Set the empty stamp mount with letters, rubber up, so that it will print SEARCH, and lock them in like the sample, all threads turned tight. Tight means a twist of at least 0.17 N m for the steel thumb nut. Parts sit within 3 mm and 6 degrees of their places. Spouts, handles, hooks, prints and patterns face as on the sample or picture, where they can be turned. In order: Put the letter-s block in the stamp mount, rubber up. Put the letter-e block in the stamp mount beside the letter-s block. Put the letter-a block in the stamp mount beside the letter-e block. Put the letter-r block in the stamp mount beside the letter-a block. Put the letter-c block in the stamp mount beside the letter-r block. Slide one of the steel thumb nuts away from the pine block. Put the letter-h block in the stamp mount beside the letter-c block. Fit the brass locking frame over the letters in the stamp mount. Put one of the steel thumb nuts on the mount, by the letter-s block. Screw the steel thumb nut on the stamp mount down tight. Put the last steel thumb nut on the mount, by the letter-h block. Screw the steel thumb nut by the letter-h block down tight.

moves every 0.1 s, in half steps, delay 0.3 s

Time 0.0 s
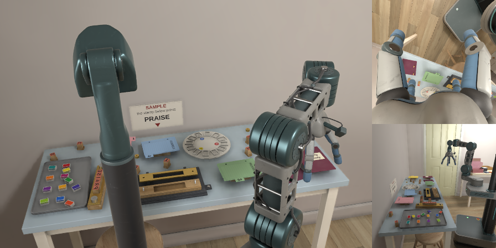C531 R577661469500600500402500520161t500407658i593500658m500593658r407500658e540605409

hold
B500500504
B499500514
B498500529
B497500544
R498498502 B496500555
B495500563
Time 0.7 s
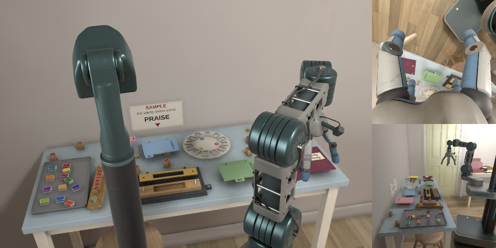C531 R573661471500600500401500516161t500407658i593500658m500593658r407500658e538605410

B495500568
R498500500 B495500572
B495500573
B495500570
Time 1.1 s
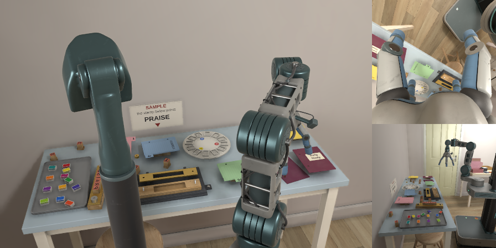C531 R557661478500600500400500500161t500407658i593500658m500593658r407500658e533605412

B495500565
B496500557
B497500546
R502500500 B497500533
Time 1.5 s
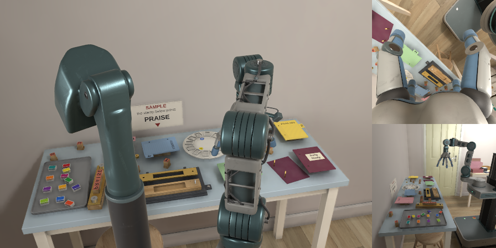C531 R532661484500600500402500478161t500407658i593500658m500593658r407500658e524605414

B498500519
B501500506
R502502500 B509500494
B521500485
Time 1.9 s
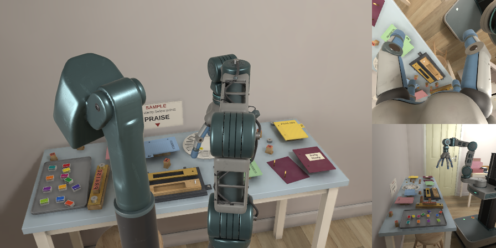C531 R518661484500600500406500466161t500407658i593500658m500593658r407500658e517605414

B534499476
B546499469
R502502502 B554498465
B559498463
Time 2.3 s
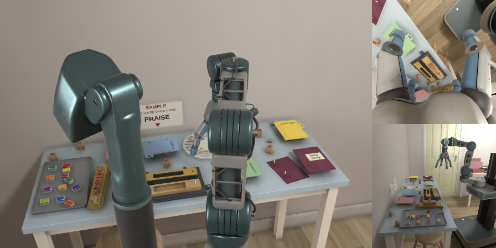C531 R518661490500600500405500468161t500407658i593500658m500593658r407500658e516605418

B561498462
B560498464
B555498465
B548498470
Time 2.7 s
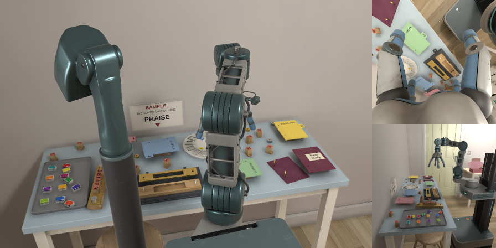C531 R525661514500600500402500480161t500407658i593500658m500593658r407500658e514605445

B539499477
B527499485
R498498500 B514499492
hold
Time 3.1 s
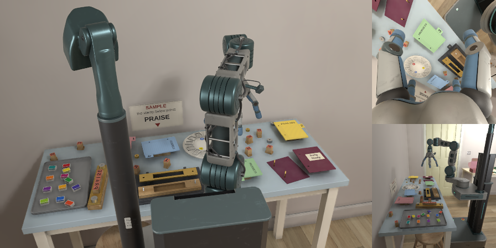C531 R533661533500600500401500489161t500407658i593500658m500593658r407500658e515605465

hold
hold
R500500500
hold
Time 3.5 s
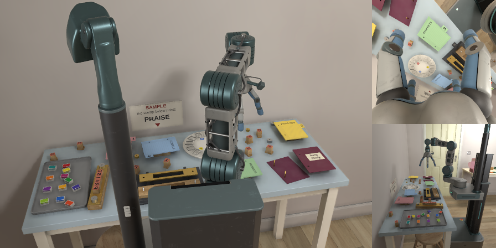C531 R534661536500600500400500491161t500407658i593500658m500593658r407500658e515605469

hold
R489500502500504500500 B500500500
R472500504500508500500
R437500508500520500500e489502495
R403500513500532500500e491502496
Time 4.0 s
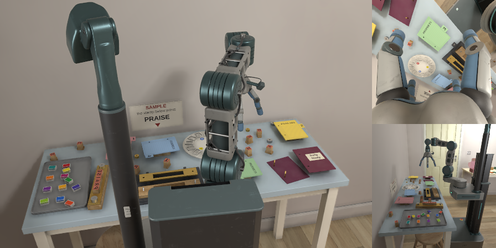C531 R534661536500600500400500491161t500407658i593500658m500593658r407500658e515605469

R379500518500538500500e493500503
R368504519500542500500e489500514
R368512519500542502500e469500518
R370524520500542502500e456500523
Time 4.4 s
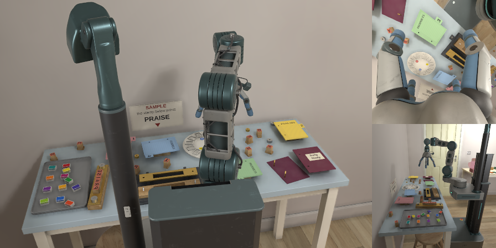C531 R521661538500600500400500505161t500407658i593500658m500593658r407500658e513605468

R368546519500542500500e451498528
R366566519500542500500
R366576519502542500500
R366580519502542500500
